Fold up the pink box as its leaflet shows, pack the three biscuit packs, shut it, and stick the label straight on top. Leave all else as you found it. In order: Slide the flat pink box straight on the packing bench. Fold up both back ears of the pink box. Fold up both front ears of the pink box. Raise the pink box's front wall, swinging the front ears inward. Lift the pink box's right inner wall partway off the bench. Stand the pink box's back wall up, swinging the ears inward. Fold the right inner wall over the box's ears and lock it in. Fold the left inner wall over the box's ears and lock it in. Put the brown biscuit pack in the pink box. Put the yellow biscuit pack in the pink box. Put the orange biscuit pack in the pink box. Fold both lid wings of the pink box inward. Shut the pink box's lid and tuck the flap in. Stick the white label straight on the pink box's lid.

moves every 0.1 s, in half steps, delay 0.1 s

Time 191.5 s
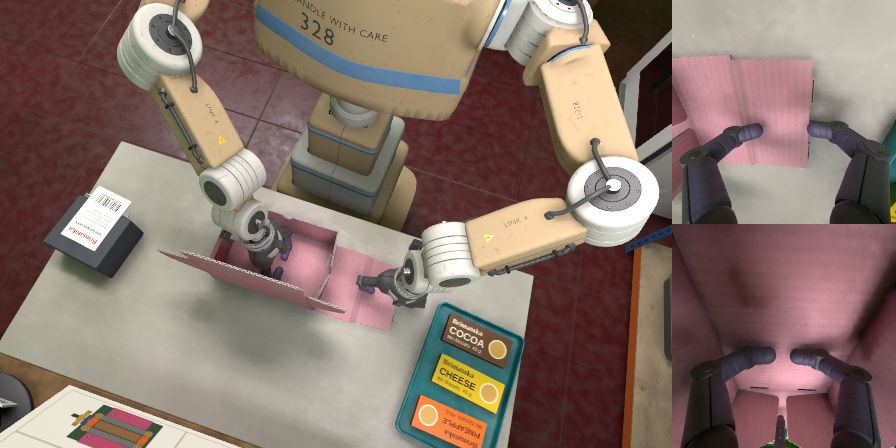C568 R486714309525596491530501595014t500484626i500514627e447617360 L537711293486599504594514470047t500533631i500470631e591613303

L474440512506500523500t500495499
L467444513508502529500t500494499
L464454514511502532500t500492499
L467464513512500535500t500492499
L470474512514500536500t500492500
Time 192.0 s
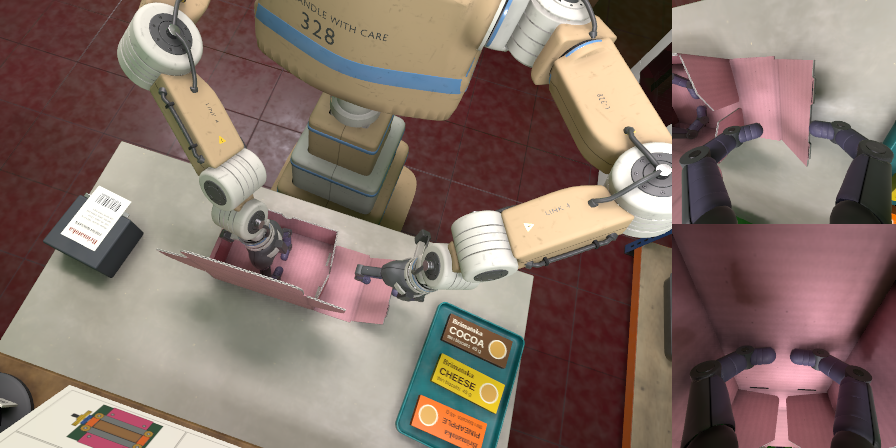C568 R486714309525597491530501595014t500483626i500514627e447617360 L531698295468594510590534471047t500534630i500470631e601608305

L471480513512502535500
L488488507506500519500
L515504496495500487500t500501501
L537522489487500463500t500502501
L549536486483500456500t500502501
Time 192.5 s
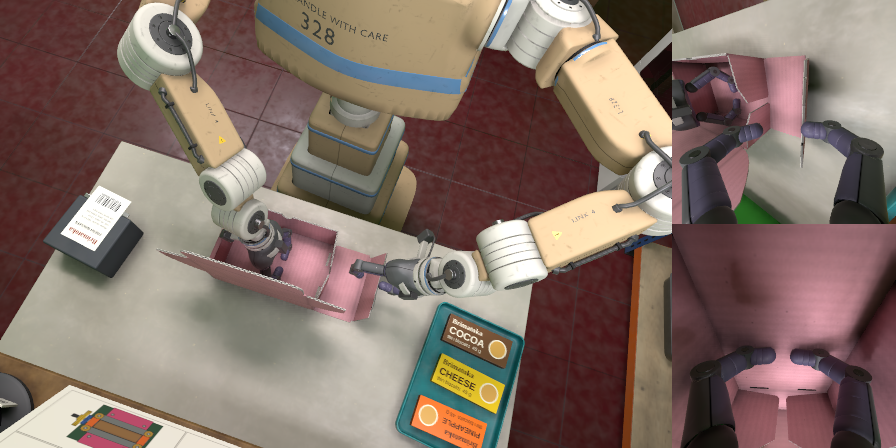C568 R486714309525597491530501595014t500483626i500514627e447617360 L528694296454587515583549473040t500526629i500470631e607611306

L549550486486500460500t500503501
L539560488489500468500t500503500e449508491
L523552494493500479500e457510492
L509526500e477508498
Re503520499 Le494502499
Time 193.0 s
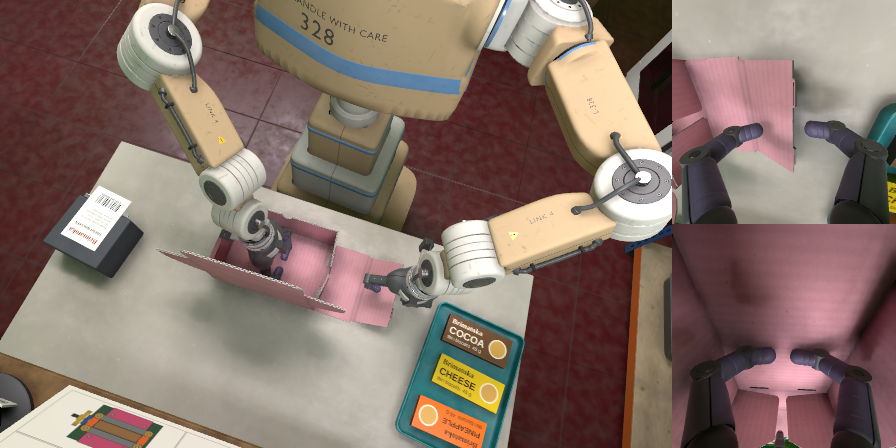C568 R486714309525596491530501595014t500483626i500514627e447617360 L539708292482598506593519470044t500530630i500470631e596610304

L501496503498500499500
hold
hold
L480510510503500508500
L461520516506500516500
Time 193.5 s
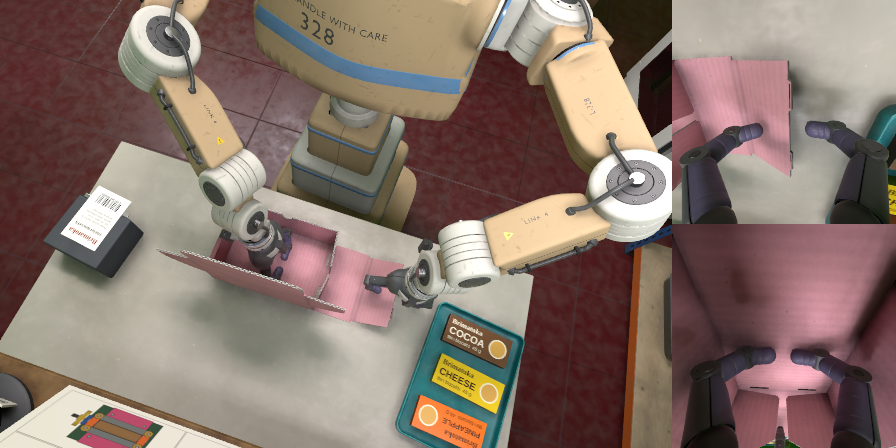C568 R486714309525596491530501595014t500484627i500514627e446619360 L539708292483598505594517470044t500531630i500470631e595610304

L446512520508500524500
L440494522511500532500t500503502i500495504
L451474518511500532500t500505505
L470460512507500526500t500503503
L478444509507500526500t500506506i500495505
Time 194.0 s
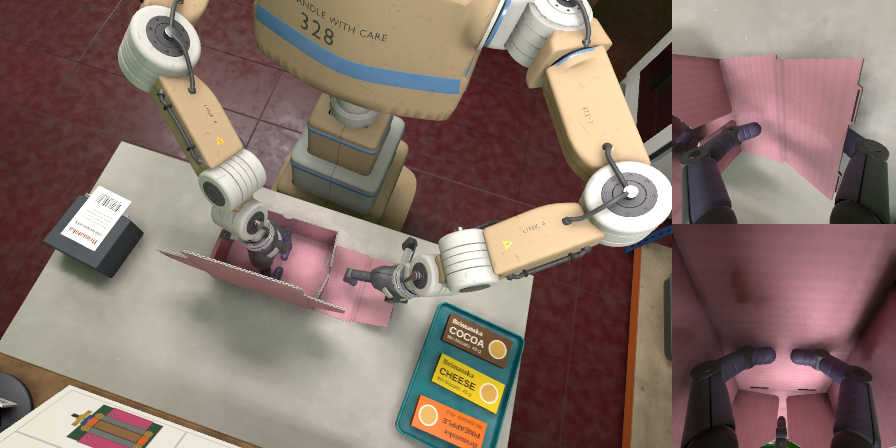C568 R486714309525596491530501595014t500484626i500514627e446619360 L527709297463592512588539472050t500533632i500466634e598617304

L480434508508500529500t500505505i500495507
L480434508509500531500t500507507i500495507
L480436510512500535500t500504503
L480448508513500537500t500499504i500496505
L483458507513500537500t500493500i500497504
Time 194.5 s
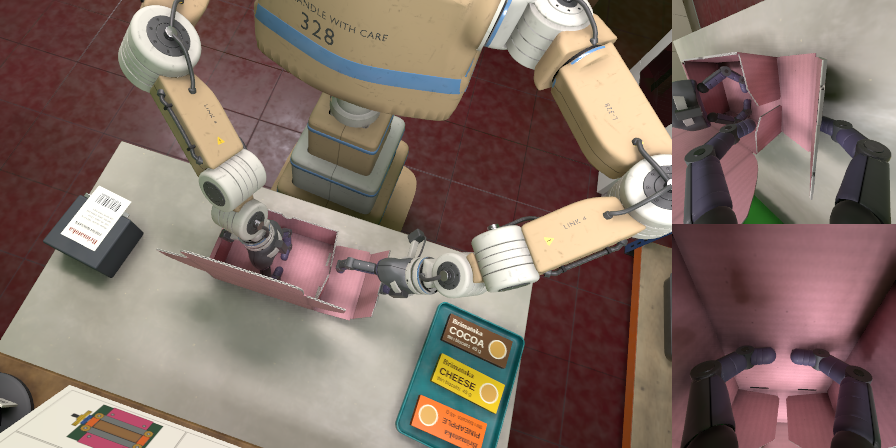C568 R486714309525596491531501595014t500484626i500514627e446619360 L521694298441578518575562476069t500545641i500459642e610617307

L488468505513500537500t500494502i500496503
L491474505513500537500t500494501e529528514
L491476505512500539500t500501502i500497500
L490478506512500539500t500503502i500498500
L488482507514500540500t500505502
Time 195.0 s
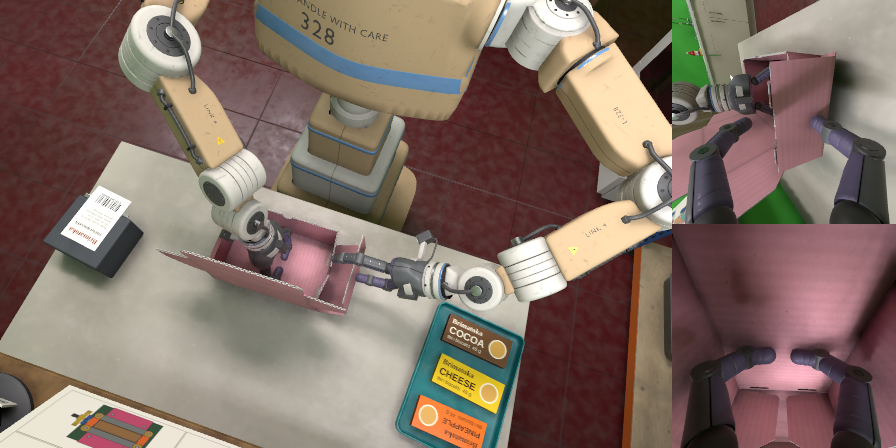C568 R486714309525596491531501595014t500484626i500514627e446619360 L518685299419553526550585484069t500540644i500454646e619623311

L485488508514502540500t500505502
L483496507514500540500t500506501
L485506508512500535500t500507501
L484520510509500527500t500508501
L481528511506500519500t500507501
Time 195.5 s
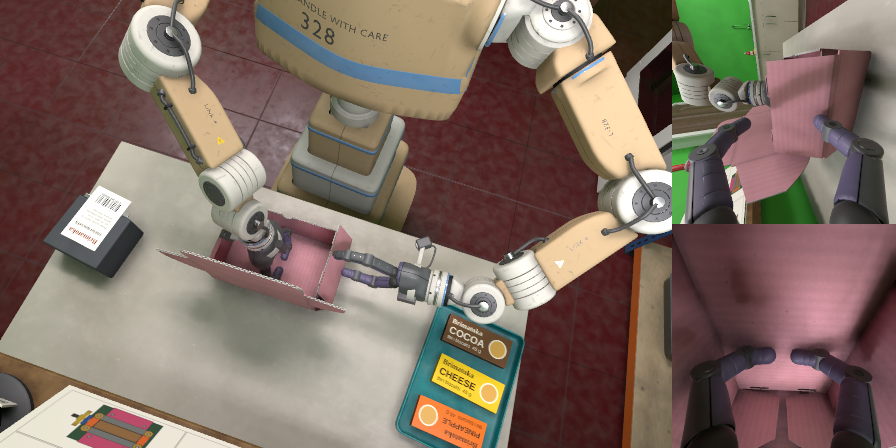C568 R486714309525596491531501595014t500484627i500514627e446619360 L515681300407520530519598493075t500544646i500453646e620636313

L487526509t500509500
L493518505503498504500t500515500
L497510505t500521500
Lt500523500
L498510504502500496500t500526499
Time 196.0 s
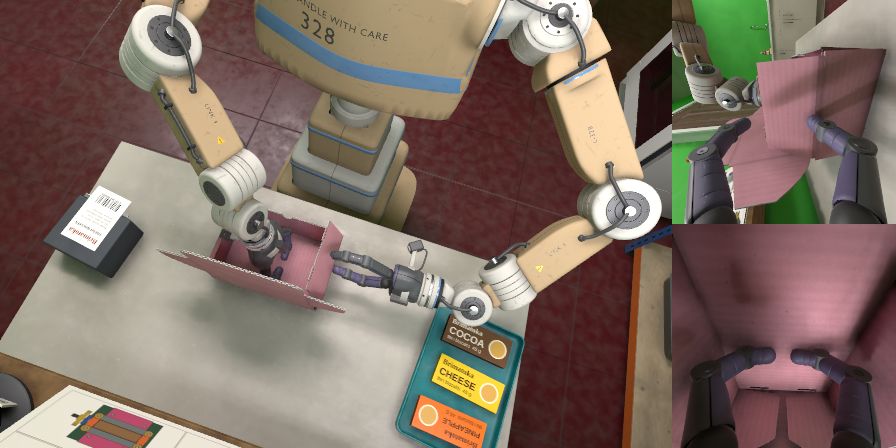C568 R486714309525596491531501595014t500484627i500514627e446619360 L513683301405509530508600496066t500535645i500453646e617643315

L503512504t500528499
L506516501t500529498
L509520500t500531498
L508522502t500533497
L503522504t500535497
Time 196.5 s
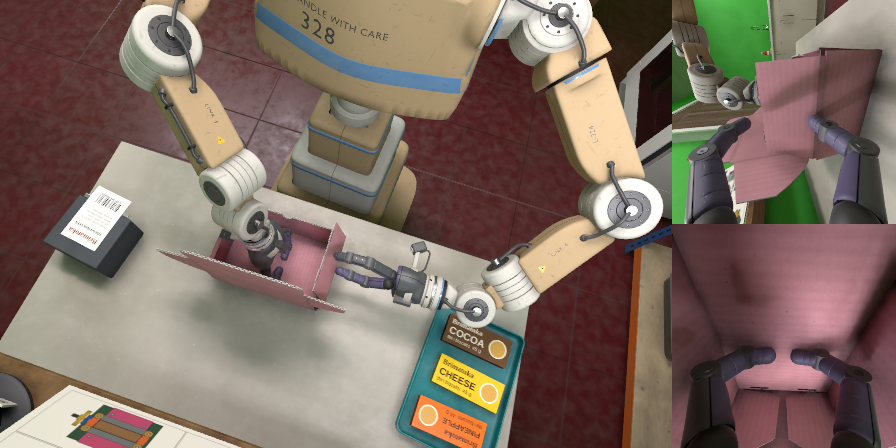C568 R486714309525596491531501595014t500483627i500514627e446619360 L514684300405509531508600496067t500536645i500453646e618643315

L496520505t500537496
L489516508t500539496
L484512510t500541495
L484510510t500542495
L485510508t500543494
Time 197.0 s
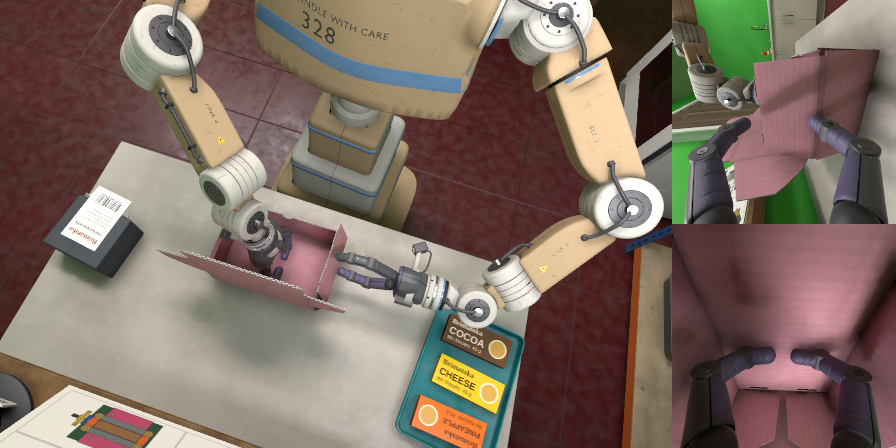C568 R486714309525596491531501595014t500483627i500514627e446619360 L514683300405509531508600496068t500537645i500453646e618643315

Lt500543494
Lt500543493
Lt500543492
hold
hold
L496506505497500488500t500549489i500493501
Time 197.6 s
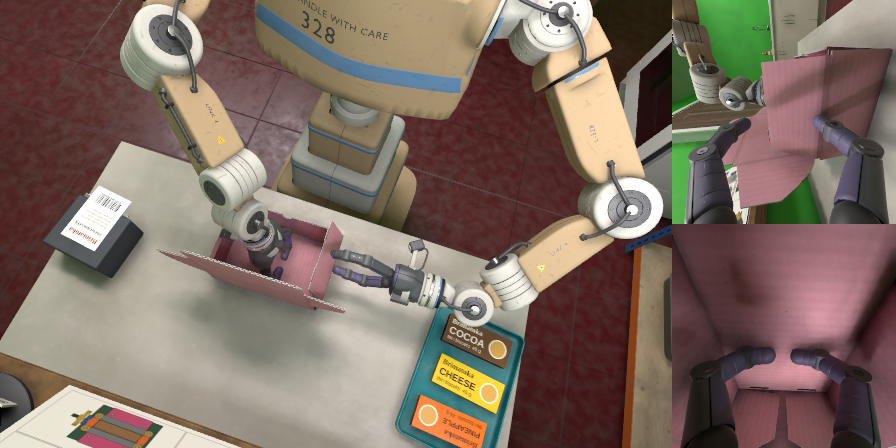C568 R486714309525596491531501595014t500483627i500514627e447619360 L512682301405509531508600496073t500542645i500453646e617642314

L493492505494498479500
L490488506493498474500i500495500
L490496506493498470500
L488502507491500469500
L488510507490500471500t500530490e486460484
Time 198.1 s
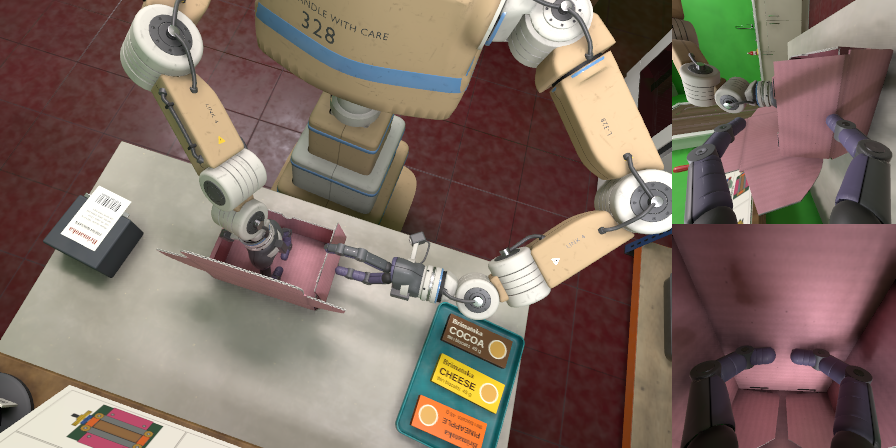C568 R486714309525596491531501595014t500483627i500514627e446619360 L511677301407524530522597492097t500560645i500446647e619634312

L489522508494500481500t500525491
L493532505t500521493
L496540505502500501500t500518494
L495544506504500506500t500504500i500505500
L496542505507500517500t500493502
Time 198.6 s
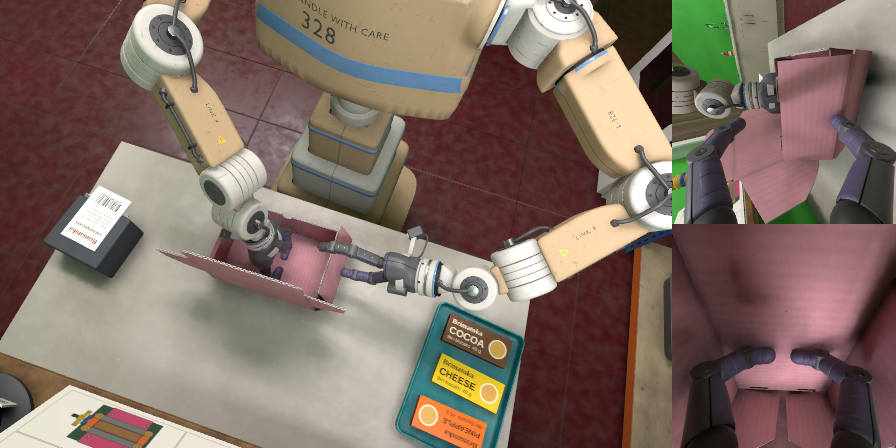C568 R486714309525597491531501595015t500483627i500514627e446619360 L511678301412538528536592488098t500560644i500446647e618627310

L500536504511500528500t500496501i500505500
L505528503511500532500t500506501i500509500
L508520502509500531500t500500501i500523498
L505516503507500521500t500492500i500535494
L503512504505498513500t500515500i500493500
